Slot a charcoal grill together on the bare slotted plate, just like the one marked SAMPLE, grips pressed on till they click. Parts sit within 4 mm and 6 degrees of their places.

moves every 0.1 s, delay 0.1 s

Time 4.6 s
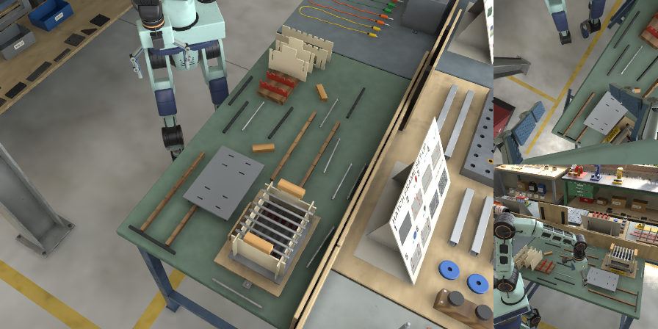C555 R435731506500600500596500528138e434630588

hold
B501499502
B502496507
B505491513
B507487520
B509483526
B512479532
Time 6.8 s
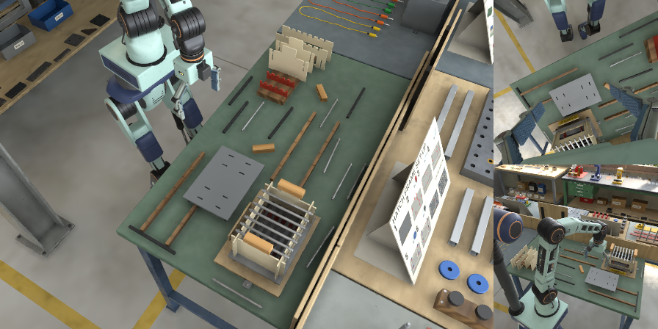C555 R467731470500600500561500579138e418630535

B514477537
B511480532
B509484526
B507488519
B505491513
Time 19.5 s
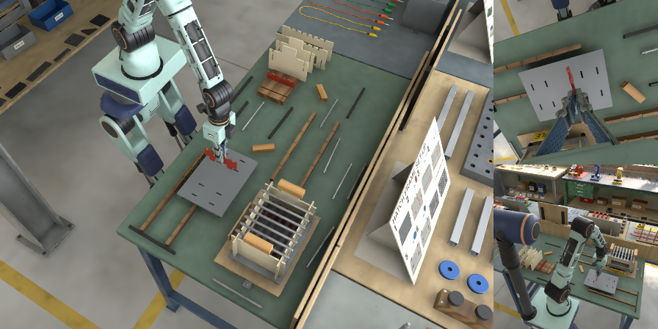C555 R477780452498600497550504587003e441644498

R479508459
R487514474
R495515490
R500511498
hold
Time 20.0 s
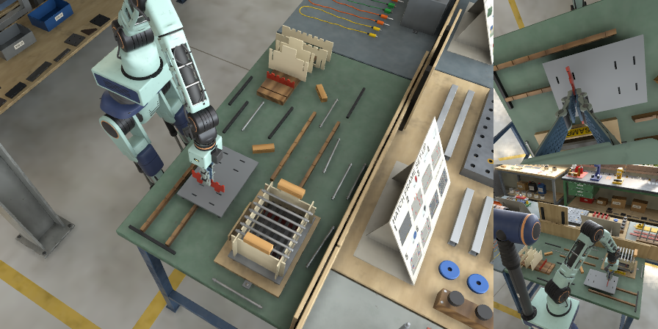C555 R470786437498600496550505586003e440650489

hold
hold
hold
R501502501
R503505501
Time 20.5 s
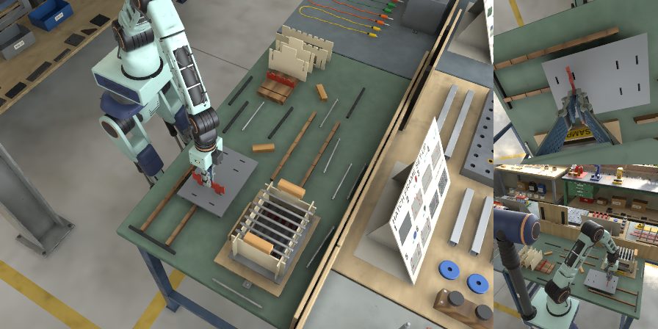C555 R470786438498600496550505586003e441650489

R503506500
R501504500500500499500
R500502501
R501501503
R502501503
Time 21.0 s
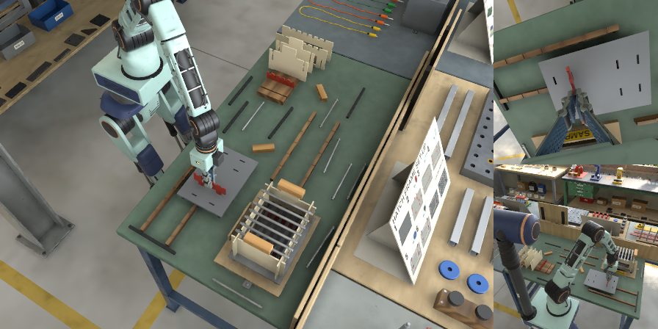C555 R471789438499600496550505586003e441651488

R502501503501500500500
R501501502503500499500
R500502500504500498500
R500503499504500498500
R499503499503500498500
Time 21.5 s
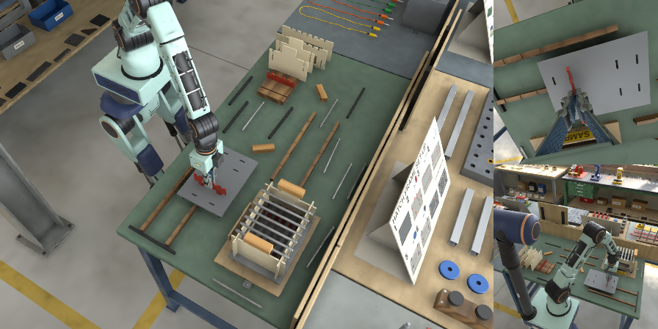C555 R471789437500600500550500586003e440652485

hold
hold
hold
R500502500
R500505500
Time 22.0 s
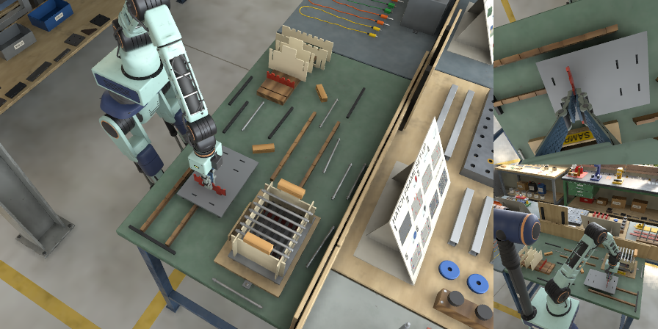C555 R471790437501600500550499587003e439653484

R500506500
R500506500500500500510
hold
R500501500
hold
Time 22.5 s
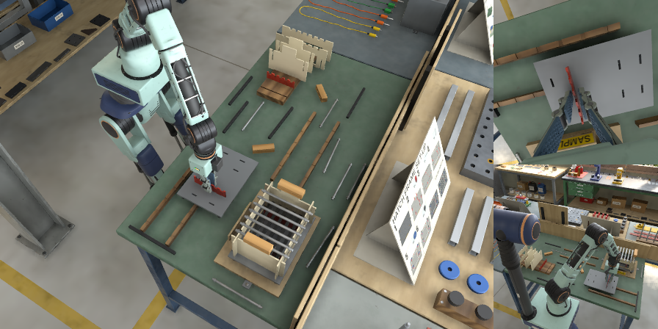C555 R471793437501600500550499587016e440654483

R500498500
R500491500
R500481501
R502467505
R506459511500500500512
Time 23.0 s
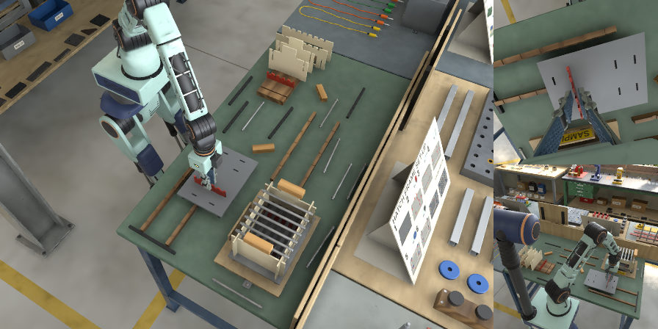C555 R471784438501600500550499587016e437649488

R513468526
R520482541
R524494548
R525499550
R525502550
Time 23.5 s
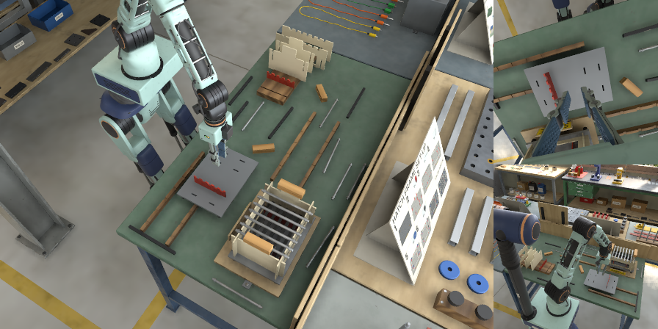C555 R481775459501600500550500586028e438641502

R525502550
R525502550
R525501550
R525502550
R526502550
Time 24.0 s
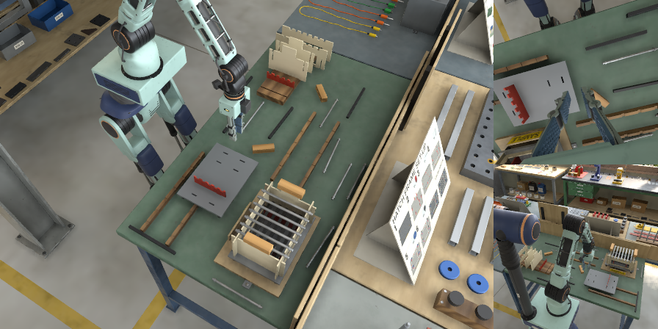C555 R494776486501600500550500587028e444639514

R525502549
R525501549
R525501549500501500500
R525502549e514504515
R525502549e514506514
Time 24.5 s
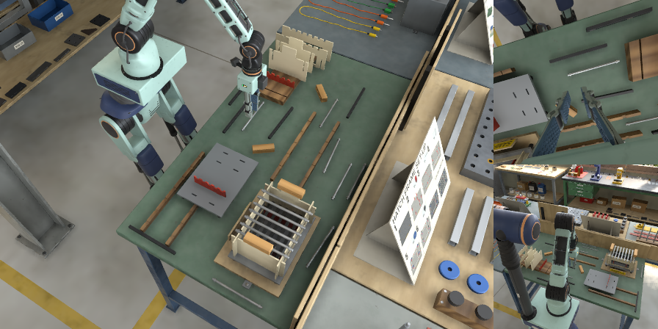C555 R508777513500600499551500586028e451640524

R525501548e515506517
R524501550e516508519
R525502550e516509520
R525502549
R525501548
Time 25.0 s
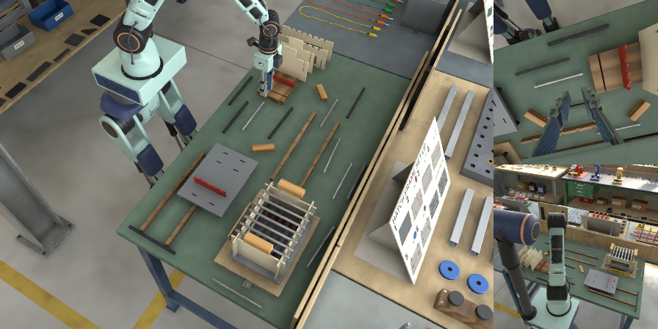C555 R521778539500600499551500586028e460645535

R525502550
R524503549
R524505548500500500500
R522508543
R515514528
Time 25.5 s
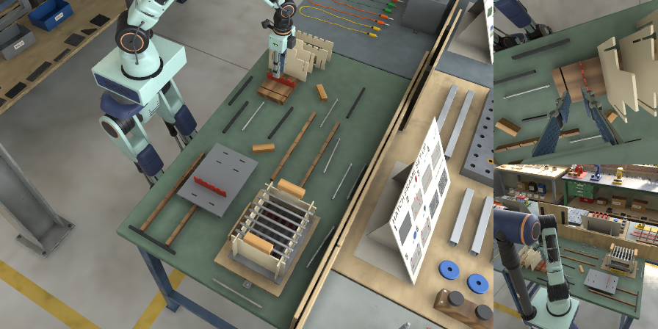C555 R534780565499600499551501586028e470653547

R506517511
R501512502
hold
R500500500
hold
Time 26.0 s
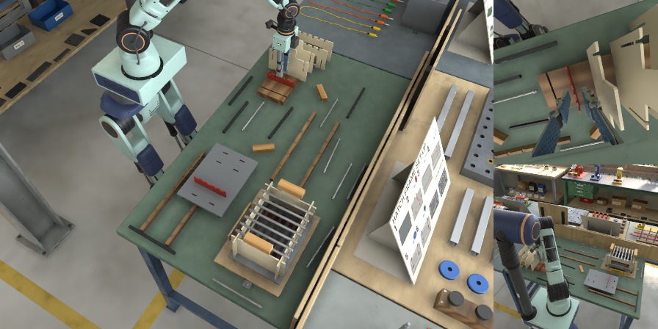C555 R535785568500600499551500586028e472657549

R500501499
R499505498501499500500
R498511497
R498518497
R499521499500499500500
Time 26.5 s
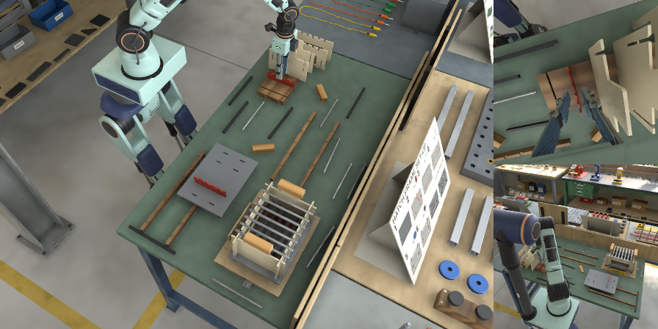C555 R535789567500600500550500586028e474658548

R500518500
R501512500
R500505500
hold
R500500500
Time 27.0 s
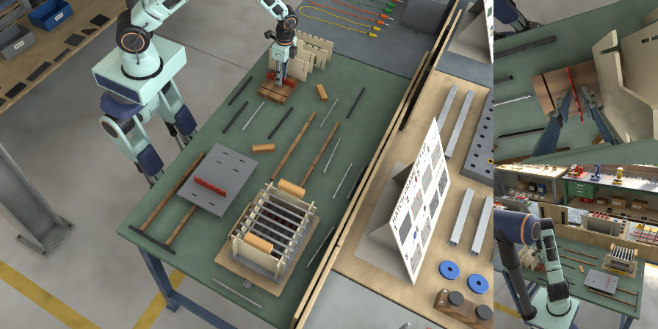C555 R535795567500600500550500587028e477661549

R500500500500500499472
hold
R500500500
hold
hold
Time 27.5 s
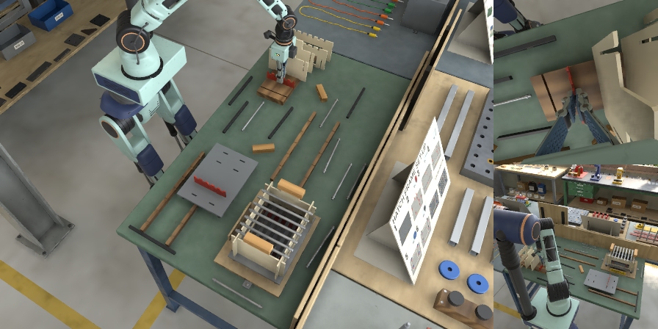C555 R535795567501600500550499587003e476661549

hold
R500499500
R500492500
R500482499
R498468494
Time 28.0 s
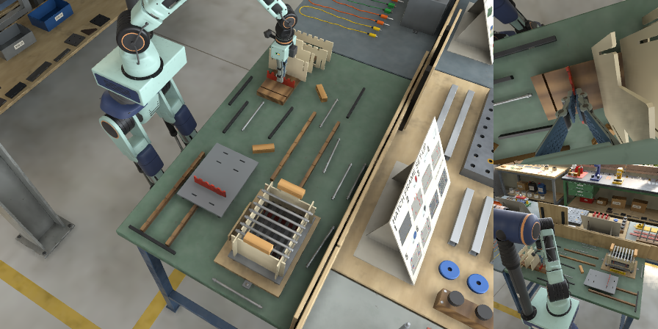C555 R535791567501600500550499587003e475659549

R494460487
R486468473
R480482460501500501500
R478495454
R478499452
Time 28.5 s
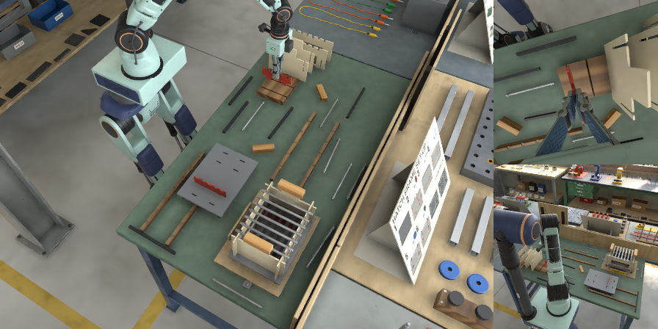C555 R527778551501600502549498587003e464648539

R477500452500500500500
R477500453
R477501452500501500500
R478501453
R476500452500500500500
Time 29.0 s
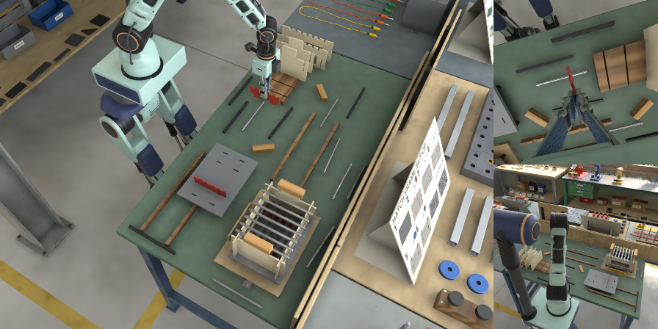C555 R515779525501600502550497586003e456643527

R477500452
R477501452
R477500453501500500500
R477500452
R477500452
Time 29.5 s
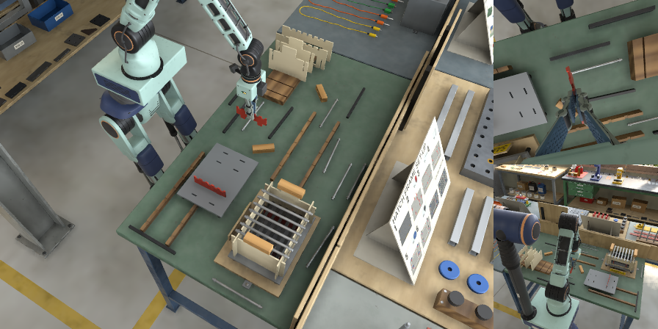C555 R503779499502600504550496587003e449641515

R477501452
R477500452
R477500452500500500500
R477501453
R478505455
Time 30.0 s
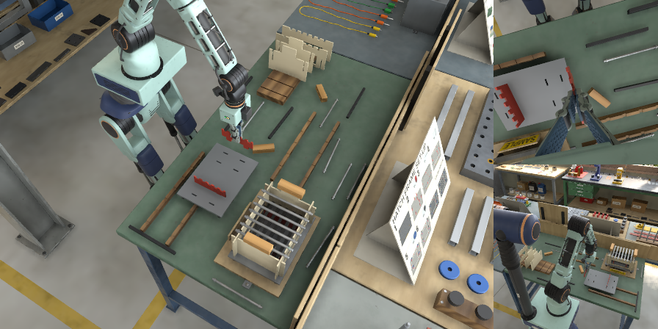C555 R490780473502600504550495587003e443643503

R481509460500501500500
R488513475
R495515490
R499510499
hold
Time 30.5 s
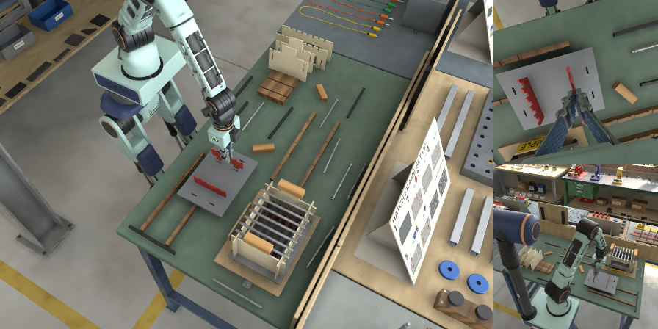C555 R485786461502600505550495586003e443647495

R500500500
hold
R500500500
R499503500501499499500
R499506500
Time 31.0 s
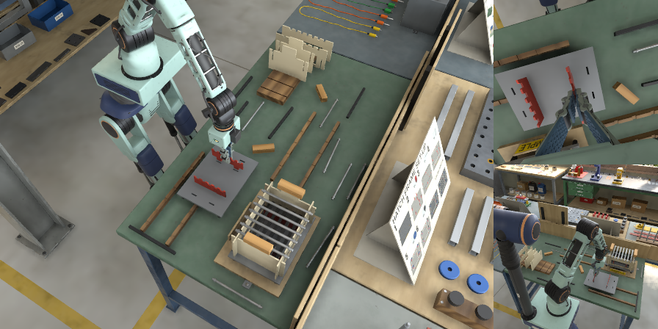C555 R484787461503600505550494587003e443647494

R499506500
R500504500
R499502499
R498502498
R498502496
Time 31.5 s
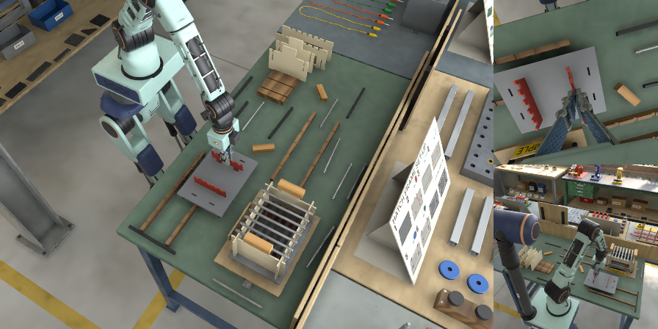C555 R484788461504600505549494587003e443648493

R498502497
R499502499498500501500
R501501501496500502500
R501502502496500502500
R502503502497500501500
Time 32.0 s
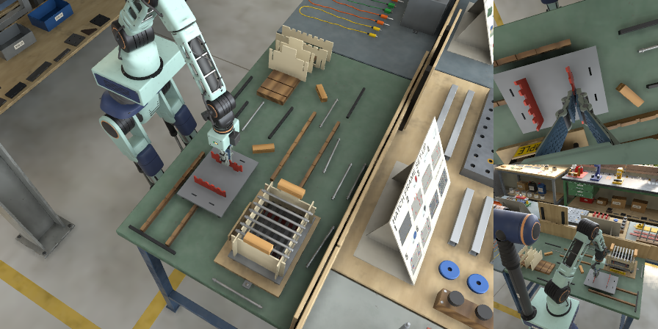C555 R484790461501600502550498587003e445648495

hold
hold
hold
R501502500
R501505500
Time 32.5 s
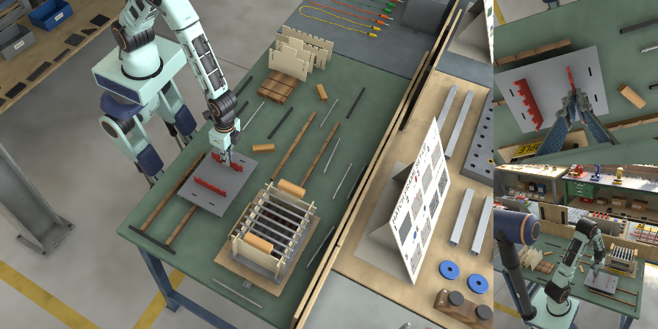C555 R484790461501600500550499587003e446649495

R501506500
R501506500500500500510
hold
hold
hold
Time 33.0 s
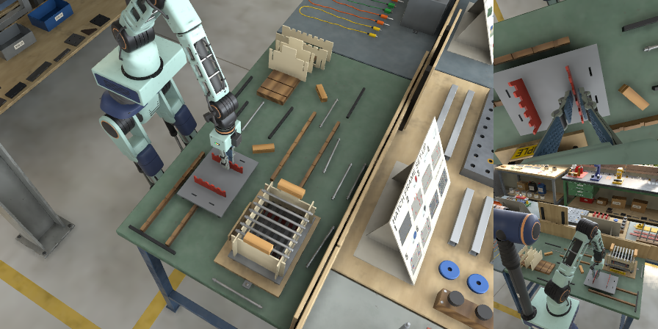C555 R485793461501600500550499587016e447650494

R499499500
R499492500
R500483501
R500470505500503500500
R501461509500506500500
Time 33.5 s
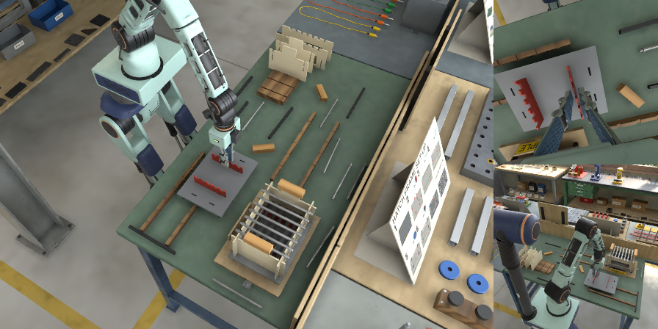C555 R484785462501600500552499586016e444646498

R501469516500511500500
R502485522501516501516
R503497525501518501500
R502502526500519501500
R502504526500518500500
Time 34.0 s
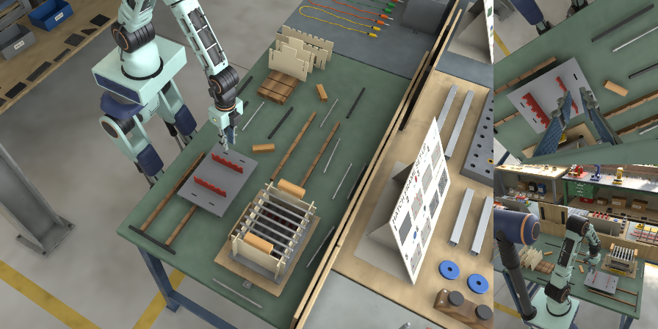C555 R485777473501600500574499568032e442639510

R502505525501518500500
R503506525501518500500
R503506525500518500500
R502505525500517500500
R502505525500518500500
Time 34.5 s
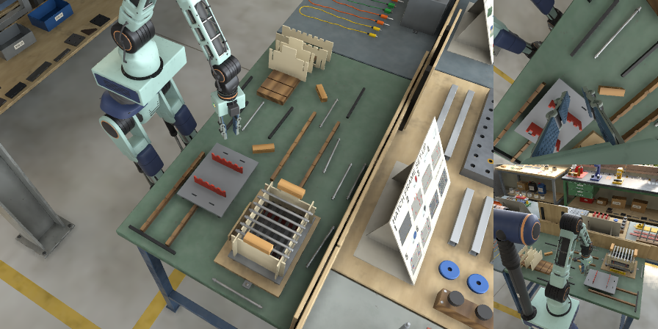C555 R486780487501600500592499539032e444638517

R503505526500518500500
R503506526501518501500
R502505526501518500500
R502506525500518500500
R502505526500518500500
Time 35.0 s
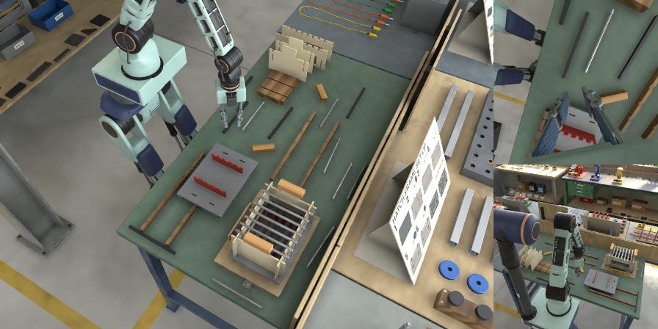C555 R488783501501600500600499506032e447638524

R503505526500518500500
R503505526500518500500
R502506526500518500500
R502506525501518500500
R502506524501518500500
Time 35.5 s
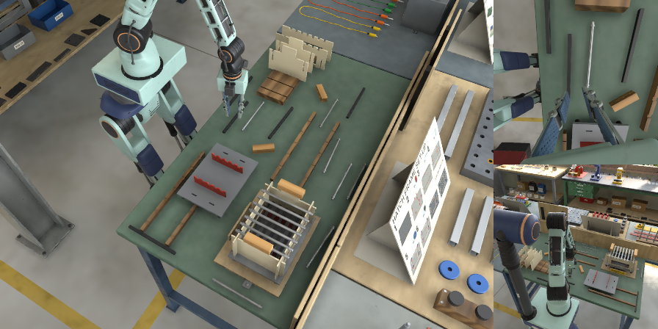C555 R489786515500600500596500472032e451639533

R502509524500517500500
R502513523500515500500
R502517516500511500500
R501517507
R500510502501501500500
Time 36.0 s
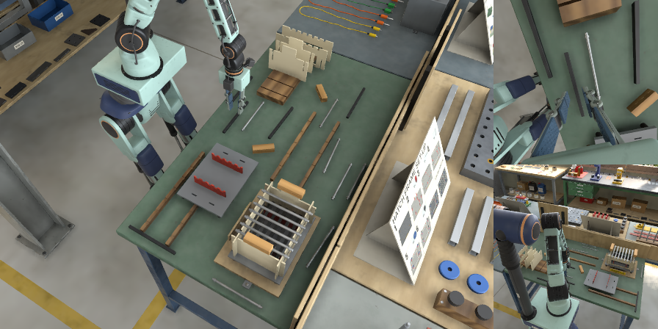C555 R490793524500600500587500451032e457643539

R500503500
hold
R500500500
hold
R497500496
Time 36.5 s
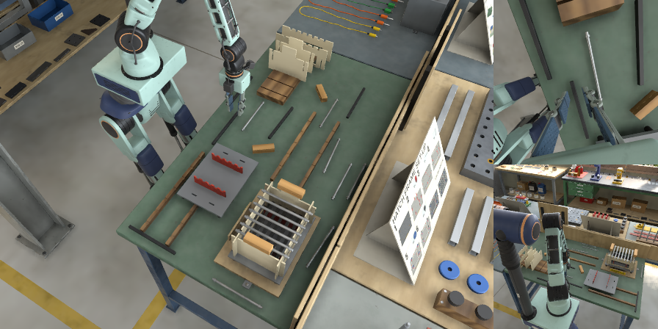C555 R490794524500600501587500451032e458643538

R493500490
R489500482499501500500
R486501478
R487501481
R491500487
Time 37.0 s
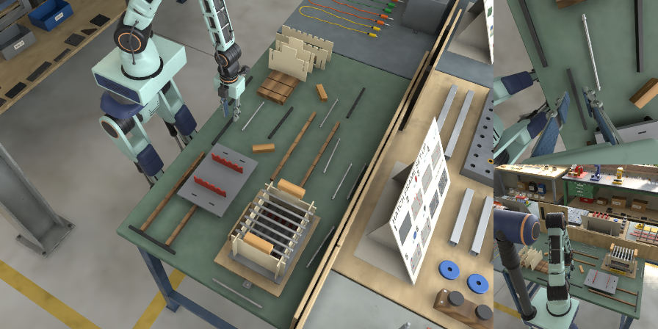C555 R484794516500600500587500450032e456642532

R495500494
hold
hold
hold
R498500496500500499500
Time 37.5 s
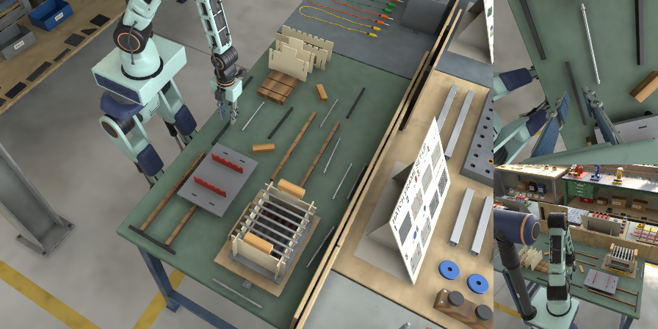C555 R483794514500600500587500450032e456642531

R495500492
R494500490
R494500491
hold
hold
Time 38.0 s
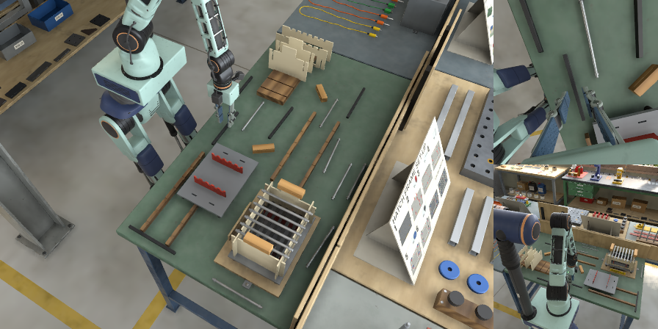C555 R480794510501600500587499450032e455642527

R500499500
hold
R500501500
R499509500
R498516500500500501500
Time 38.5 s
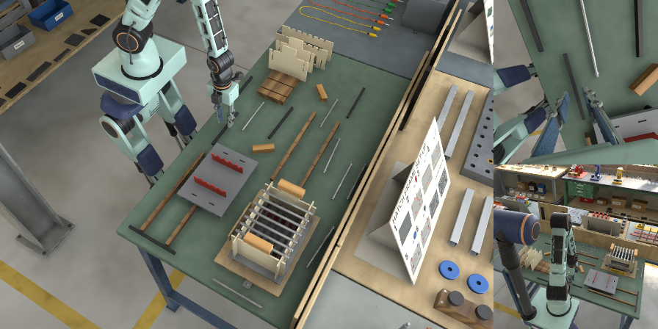C555 R480796510501600500587499450032e456643526

R499517500
R500514501
R500508500
R500503500
hold
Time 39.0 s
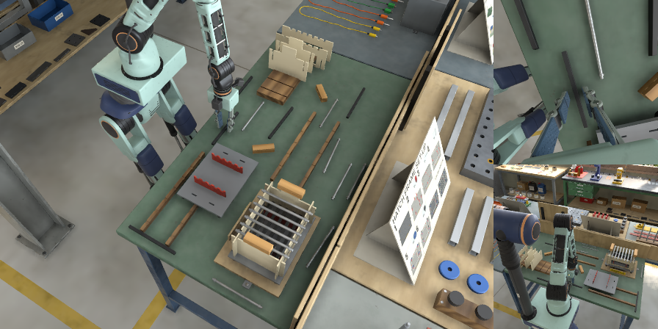C555 R480802510500600500587500450032e461647523

R500500500500499500468
hold
hold
hold
hold
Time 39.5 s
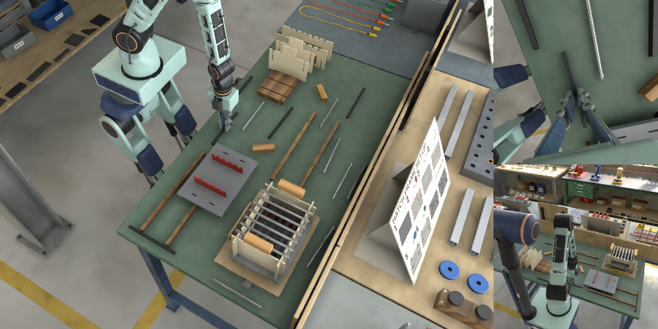C555 R480802510500600500587500451009e461647523

hold
R500499500
R500492500
R500484498
R498473490e475482504
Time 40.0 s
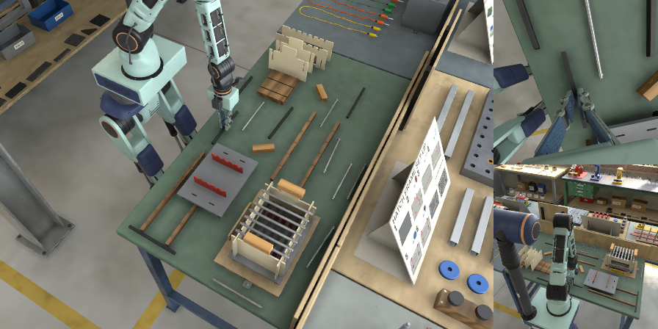C555 R480798510500600500587500451009e458645525

R495467481e468480501
R491471468501501500500e473485495
R490480460e481492489
R490485454e487497484
R489488453e490499484
